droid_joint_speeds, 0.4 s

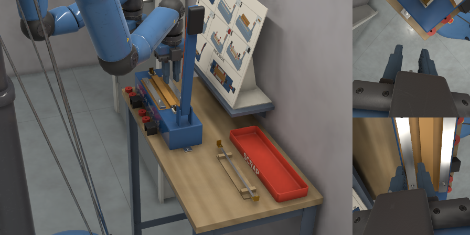R joints -37 16 82 0 -99 134, 441 57 109, 0 -1 -100, -99 11 0, 22. L joints 5 -4 110 0 -106 -70, 403 245 127, 0 -1 -100, -90 -43 0, 30. Torso joints 819. Base. Camera -326 -1362 974, 41 74 -53, 88 -48 0

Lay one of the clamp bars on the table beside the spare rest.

[0.00, 0.03, -0.05, 0.00, 0.02, 0.11, 0.76, 0.01, 0.01, -0.01, 0.00, 0.00, -0.01, 0.68, 0.000, 0.000, 0.000, 0.000]
